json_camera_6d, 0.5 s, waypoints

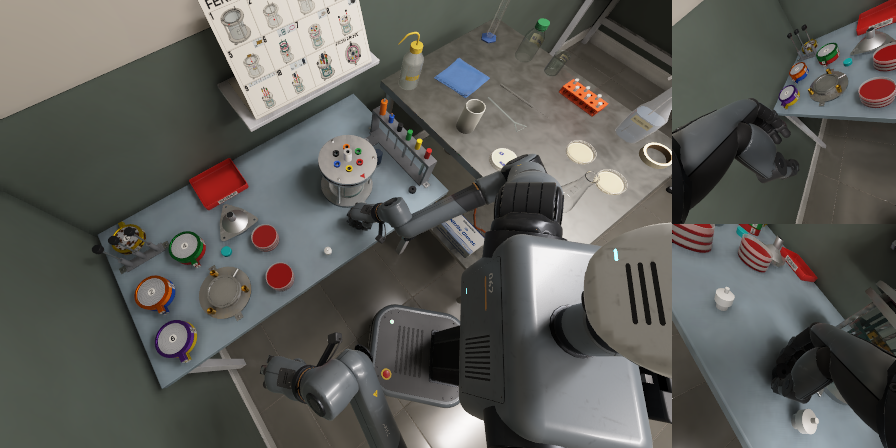R 83 4 1123, 1 39 92, -87 -45 20, 19, tips 17 28 123, 25 64 125, 6 64 124, -13 40 61. L -109 337 726, 1 41 91, 99 13 -7, 37, tips 17 -20 124, 26 -73 125, 6 -73 125, -13 -40 66. Base. Camera 1043, -2 -40 -92
{"right": {"position": [0.083, 0.004, 1.123], "rotation": [-0.490, 0.804, -0.336, -0.872, -0.447, 0.201], "gripper": 0.019, "thumb": [0.017, 0.028, 0.123], "index": [0.025, 0.064, 0.125], "middle": [0.006, 0.064, 0.124], "ring": [-0.013, 0.040, 0.061]}, "left": {"position": [-0.109, 0.337, 0.726], "rotation": [0.149, -0.903, 0.404, 0.989, 0.131, -0.071], "gripper": 0.037, "thumb": [0.017, -0.020, 0.124], "index": [0.026, -0.073, 0.125], "middle": [0.006, -0.073, 0.125], "ring": [-0.013, -0.040, 0.066]}, "base": [0.000, 0.000, 0.000]}

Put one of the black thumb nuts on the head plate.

{"right": {"position": [0.070, -0.002, 1.093], "rotation": [-0.490, 0.804, -0.336, -0.872, -0.447, 0.201], "gripper": 0.004, "thumb": [0.019, 0.046, 0.118], "index": [0.024, 0.054, 0.121], "middle": [0.006, 0.056, 0.120], "ring": [-0.013, 0.041, 0.058]}, "left": {"position": [-0.109, 0.337, 0.726], "rotation": [0.149, -0.903, 0.404, 0.989, 0.131, -0.071], "gripper": 0.037, "thumb": [0.017, -0.020, 0.124], "index": [0.026, -0.074, 0.125], "middle": [0.006, -0.073, 0.125], "ring": [-0.013, -0.040, 0.067]}, "base": [0.000, 0.000, 0.000]}
